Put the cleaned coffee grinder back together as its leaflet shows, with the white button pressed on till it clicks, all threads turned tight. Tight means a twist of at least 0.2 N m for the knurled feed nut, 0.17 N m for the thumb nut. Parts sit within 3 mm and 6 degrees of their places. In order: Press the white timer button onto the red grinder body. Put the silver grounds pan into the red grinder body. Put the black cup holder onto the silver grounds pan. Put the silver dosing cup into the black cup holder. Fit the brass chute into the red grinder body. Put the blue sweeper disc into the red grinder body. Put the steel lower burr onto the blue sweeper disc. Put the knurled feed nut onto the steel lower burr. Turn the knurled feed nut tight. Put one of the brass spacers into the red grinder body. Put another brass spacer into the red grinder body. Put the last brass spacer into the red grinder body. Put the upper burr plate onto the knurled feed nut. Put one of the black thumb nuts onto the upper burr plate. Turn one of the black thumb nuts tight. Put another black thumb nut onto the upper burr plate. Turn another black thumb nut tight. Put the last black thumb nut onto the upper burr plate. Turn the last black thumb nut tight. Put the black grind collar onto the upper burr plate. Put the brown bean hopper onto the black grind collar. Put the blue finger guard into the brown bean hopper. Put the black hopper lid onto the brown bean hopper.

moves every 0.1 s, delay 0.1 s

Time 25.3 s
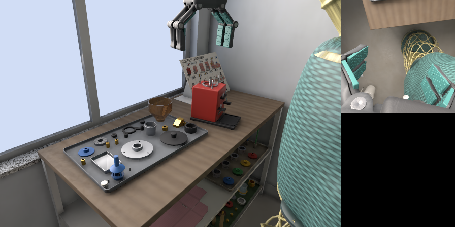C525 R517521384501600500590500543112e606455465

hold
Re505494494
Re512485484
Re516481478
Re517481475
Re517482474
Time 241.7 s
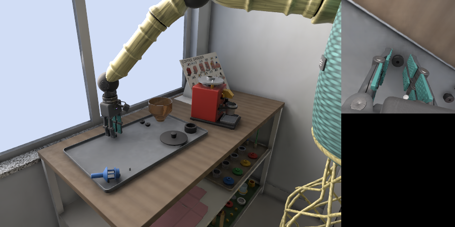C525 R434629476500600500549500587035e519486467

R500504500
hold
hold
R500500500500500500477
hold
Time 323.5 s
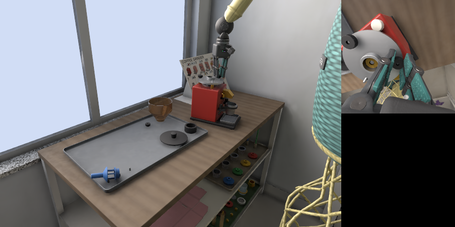C525 R562576541498600499598502518020e629420521

R500499499501505500500
R500500500500500500500
hold
hold
hold
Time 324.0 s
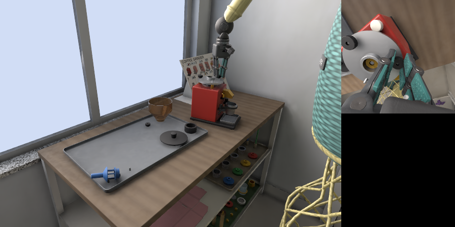C525 R562576541499600499599501516020e628419521

hold
R500499500500499500510
R500497500500499500507
R500494499
R497488497
R491483495500501500500
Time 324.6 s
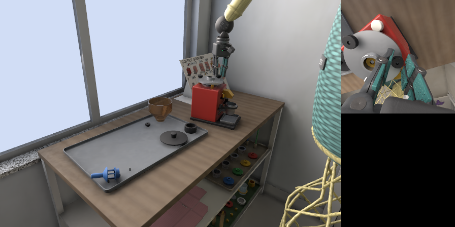C525 R562575541499600499599501517027e629419520

R476481490500505500500e488491491
R461482484501509500500e472491488
R452487481500512499500
R450492480500513500504
R450497480500512500500
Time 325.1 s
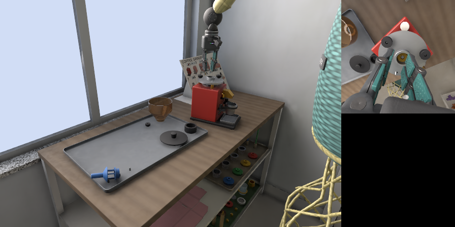C525 R544566534499600500600501502027e618414515

R451501480500512500503e454503486
R452508481500512501500e454508488
R454515482500512501500e452511488
R455521483500512501500e451516488
R457525483500511501500e452520488
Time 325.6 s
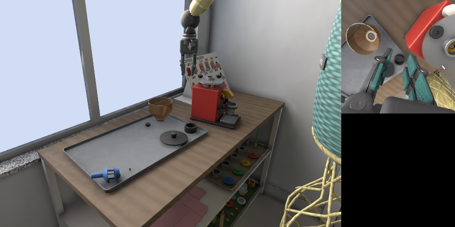C525 R517571523500600500598500479033e591416506

R459528483500511501500e453523488
R459529484500511501503e455525487
R459530484500510501503e457527487
R460530484500510501500e458528486
R460530485501510501500e460529485
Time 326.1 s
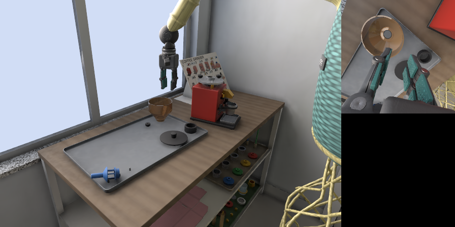C525 R494587513500600500592500460036e565429499

R460530485501510500500
R460529485500510500500
R462529486500510501500
R473527490
R486523495501502501500
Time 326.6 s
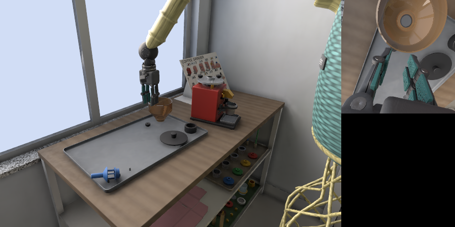C525 R473603505501600499583499444036e544447490

R496512499
R499503501
hold
hold
hold
hold
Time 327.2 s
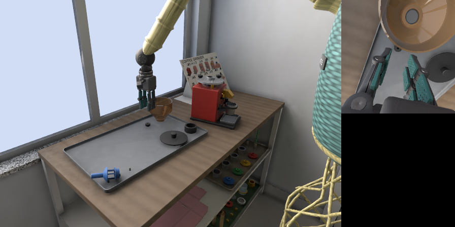C525 R471608504500600500582500443036e540453488

hold
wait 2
R500511501
R500521502e496519506
R500525501
R499523501
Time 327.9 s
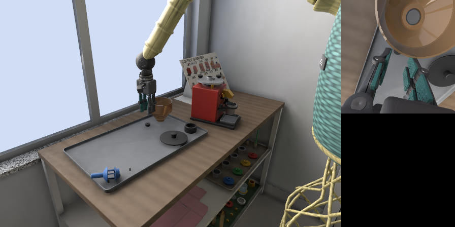C525 R471614505500600500582500443036e539457489

R499521499500500501500
R500520499
R500519500
R501517500
R501510500
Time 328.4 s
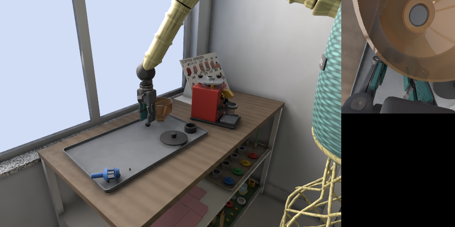C525 R470626505500600500582500443036e535466490

hold
R500499499
hold
hold
hold
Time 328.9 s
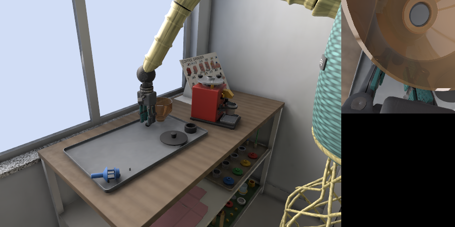C525 R471627505500600500582500443036e535468490

R500501500
R500503500
R500505499
R500505499
R500505500
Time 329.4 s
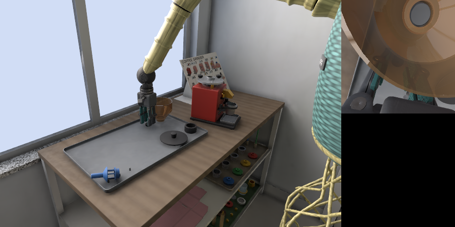C525 R471629505500600500582500443036e534470490

R500505500
hold
R500501500
R500500500500500500476
R500500499
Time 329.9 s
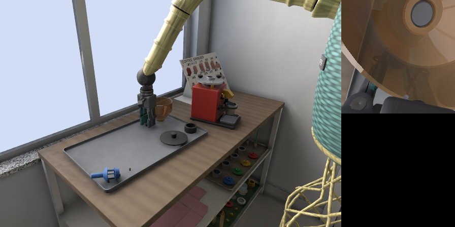C525 R470631505500600500582500443036e534471490

hold
hold
R500500500
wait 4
R500489500
R500477500e507481502
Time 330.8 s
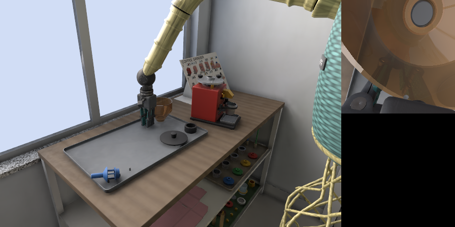C525 R470631505500600500582500443020e534471490

R500462499e511470502
R502452499
R506447501
R514450502
R526456504499498499500e527459507
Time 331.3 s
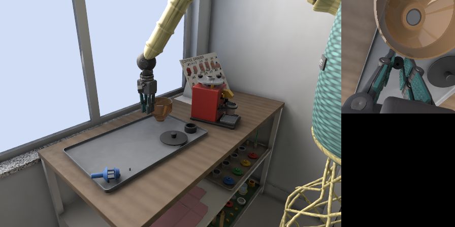C525 R471613505499600500582501443020e540454489

R537463507499496499500e532461512
R543467508500495499500e535462512
R545469508500495499500e536464510
R546470507499495499500
R546471507499495500500
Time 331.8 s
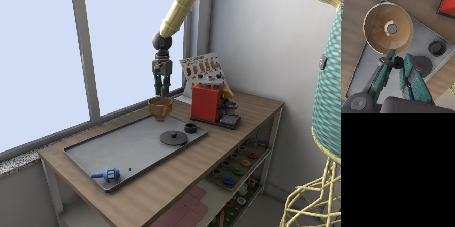C525 R491589509499600500586501449020e558432494

R546471508500495500500
R546471509500495499500
R547473508500495499500e544473508
R548476508500495499500e546476509
R551480509500495499500
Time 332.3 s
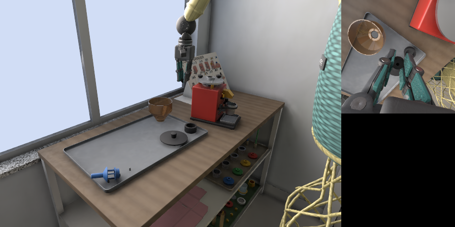C525 R517574513498600500590502457020e581414498

R552485510500494499500
R552492509500494499500
R550498509500494499500e538493509
R537507507e523500510
R522513504e505504507
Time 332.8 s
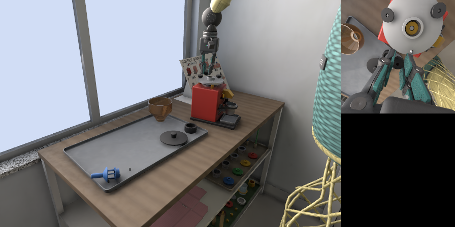C525 R544567519498600500594502467020e604405502

R509510501500499499500e496504503
Re497501500
R500499499
hold
hold
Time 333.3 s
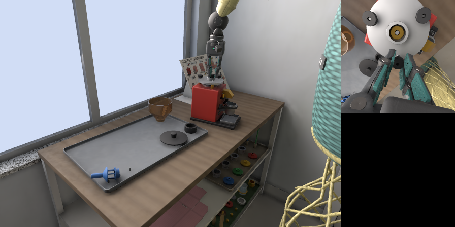C525 R550571520499600500595501469020e605406503

R499501500
R499502499
R500502498500500499500
R501502498
R500504499
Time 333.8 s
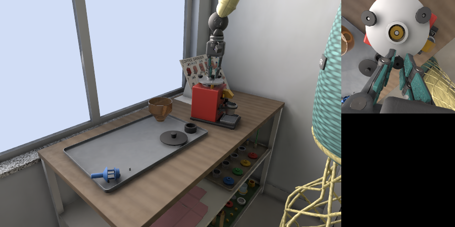C525 R550571520499600500595501469020e604407503

R500505499
R500505499
R500505499
R500504500
R500498500
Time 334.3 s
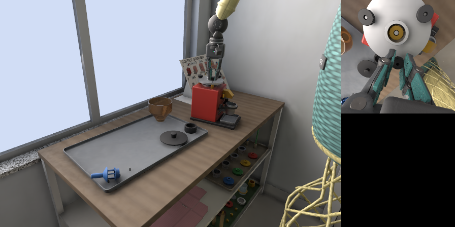C525 R550574519500600500595500469020e602408504

hold
hold
R500499499
hold
hold
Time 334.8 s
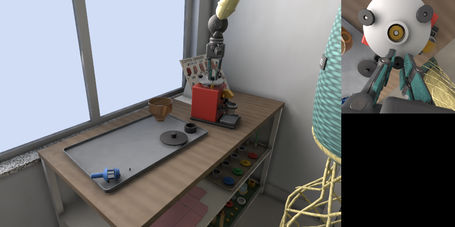C525 R550573519500600500595500469020e602408504

hold
hold
R499501499
R499503499
R500504500
R500504500
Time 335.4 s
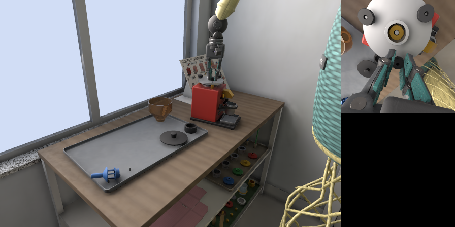C525 R550574519500600500595500469020e601408504

R500504499
R500504499
R500499499
hold
hold
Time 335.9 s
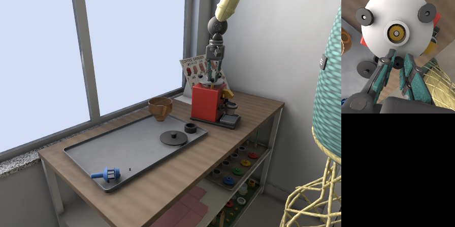C525 R550576519500600500595500469020e600409504

hold
hold
hold
R500497499500500500510
R500496499500496500509
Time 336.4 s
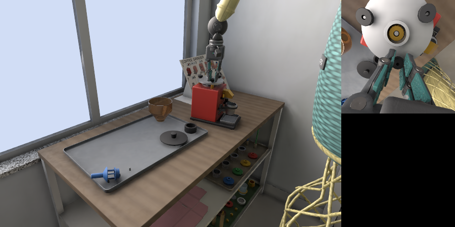C525 R550576519500600500595500469020e600409504

R500495499500477500500
R501498500500457500500e527510521
R501500501500448500500e533515527
R500501501500447500500e534518527
R500500500500446500500e533521526
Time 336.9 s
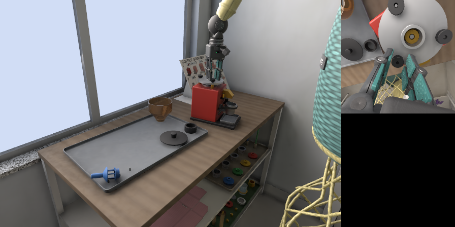C525 R550574519500600500594501533029e610412511

R499499498500446500500e533522525
R500499498501447500500e530523523
R500500500501447500500
R500501500500446500500e525523519
R499501499500446500500e524524518
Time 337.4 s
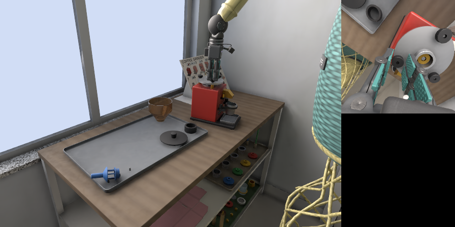C525 R550574519500600500520500598029e627424524

R500500499500448500500
R500499499500449500500e518519513
R500499499500449500500e517520512
R500500499500449500500e514518510
R500500499500449500500e512517508
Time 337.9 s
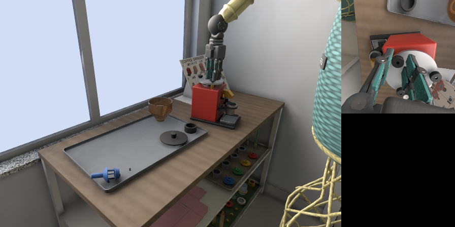C525 R550574519500600500429500570029e639436532

R500500499500448500500e512517508
R500500499500448500500e511516507
R500500500500449500500e509513506
R499500499500449500500e508513506
R499499499500449500500
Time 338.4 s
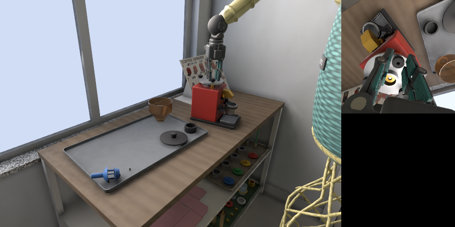C525 R550574519500600499402500479029e645444536

R500500499500449500500e508512505
R500500499500449500500
R500500499500449500500e507511504
R500502500500449500500
R500503500500457500500e503508503
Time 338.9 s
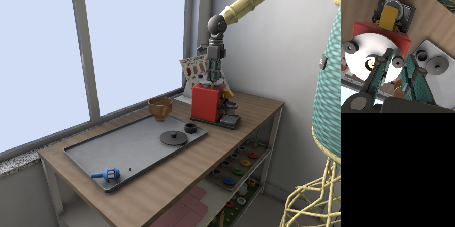C525 R550575519500600500463500407029e649450539

R500501499500477500500
R500500499500493500500
R500499499
hold
hold
hold
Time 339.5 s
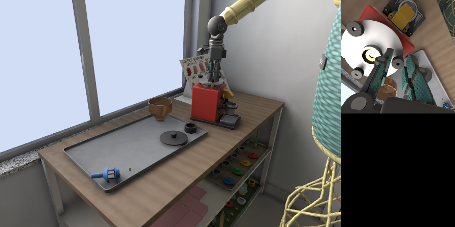C525 R550575519500600500493500400029e650452540

R500500498
hold
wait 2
R499499500500500500483
hold
hold
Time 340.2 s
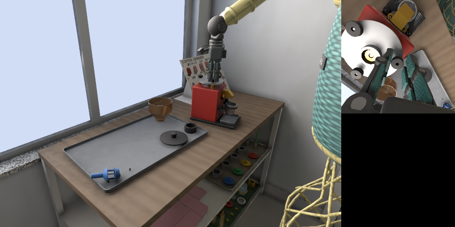C525 R550575519500600500493500400023e649452539

hold
R500500499500508500500
R500500499500528500500e499497499
R499500498500545500500e498495499
R499500498500550500500
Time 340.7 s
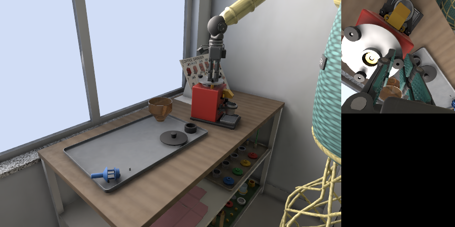C525 R550575519500600500474500404021e649451539

R499500498500550500500e495490497
R499500498501551500500
R500500499500551500500e494490496
R500500499500551500500e493490496
R500500499501551500500e491488495
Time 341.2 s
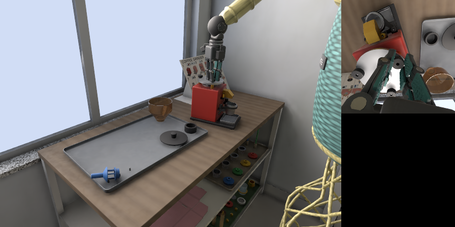C525 R550575519500600500409500458021e646446537

R499500499500550500500
R499500498500550500500e489486493
R499500498500551500500e488485493
R500500499500551500500e488485492
R500500499500551500500e486484491
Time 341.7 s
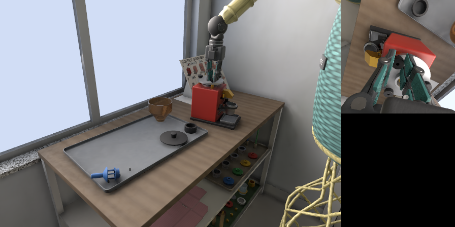C525 R550575519500600500419500559021e640439534

R500500499500551500500e485484490
R499500499500552500500e483482489
R500500499500553500500e481481487
R500499499500553500500e479480485
R500499499500553500500e476479483
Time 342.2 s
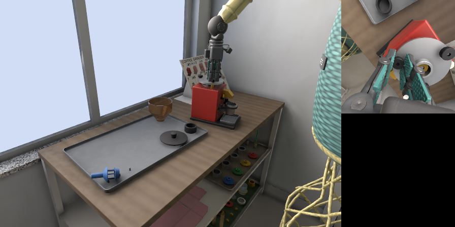C525 R550575519500600500506500600021e632429528

R500499498500554500500e473478481
R500499498500556499500e470478479
R500499499500557499500
R500499498500558500500e465479473
R500499498500558499500
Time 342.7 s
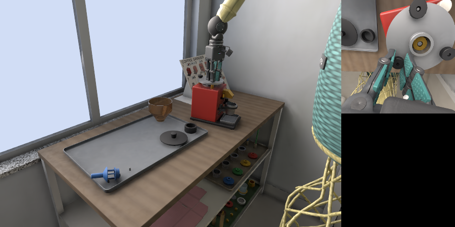C525 R550576519500600500590501544021e616417517

R500499499500554499510e468484474
R500497499500533500508
R500495499500507500500
R501496500500477499500
R501499500500453499500e528514523
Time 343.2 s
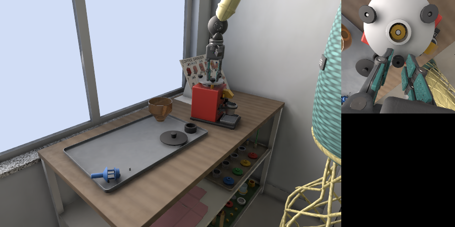C525 R550575519499600500597501474029e605410507

R499501500500443500500e536520529
R500501500500442500500e536523529
R500500500500443500500
R499499499500444500500e530523523
R499500499500445500500
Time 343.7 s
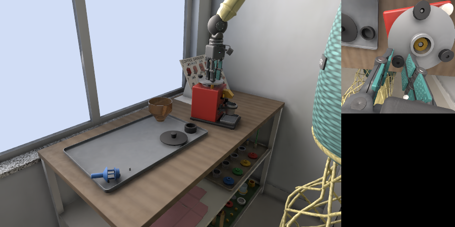C525 R550574519500600500573500568029e622420521

R500500499500446500500e525523518
R500500499500447500500
R500500499500447500500e520521514
R500500499500448500500
R500500499500449500500e516518511
